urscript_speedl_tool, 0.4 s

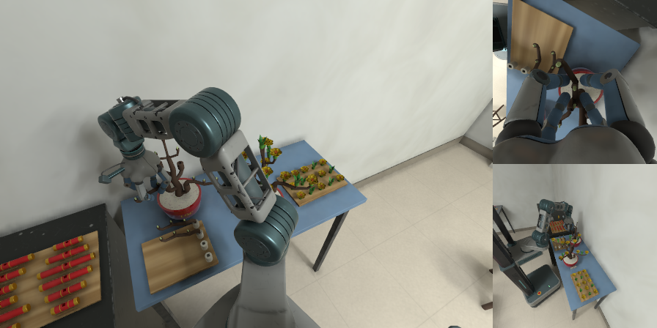R -301 589 491, 2 100 1, -8 -1 100, 33, tips 0 -25 157, 26 0 157, 0 27 157, -26 0 157. Base. Head -45 44. Camera 790, 0 69 72, 100 0 0

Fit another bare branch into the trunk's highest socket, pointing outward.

speedl(in_tool([-0.005, -0.006, -0.104, 0.00, 0.00, 0.02]), a=5)
rq_move(204)
set_thumb([0.000, 0.000, 0.000])
set_index([0.000, 0.000, 0.000])
set_middle([0.000, 0.000, 0.000])
set_ring([0.000, 0.000, 0.000])
set_base([0.000, 0.000, 0.000])
set_head([0.00, 0.00])
